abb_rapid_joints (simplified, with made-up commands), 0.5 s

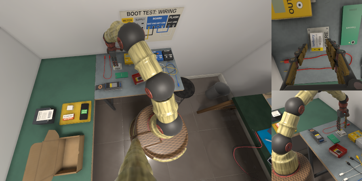R joints -17 40 22 69 0 50 -63, 703 212 65, -2 0 -100, -99 17 2, 56. Torso joints 261. Camera 38 182 877, 37 -10 -92, -24 -97 1
MoveAbsJ [-17.4,39.7,22.1,68.6,0.2,50.3,-62.9], v10, fine, tool0;
g_MoveTo 56.1;
Set_torso [261.5];

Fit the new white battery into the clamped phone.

MoveAbsJ [-17.3,40.2,22.6,68.6,0.3,48.7,-63.3], v30, fine, tool0;
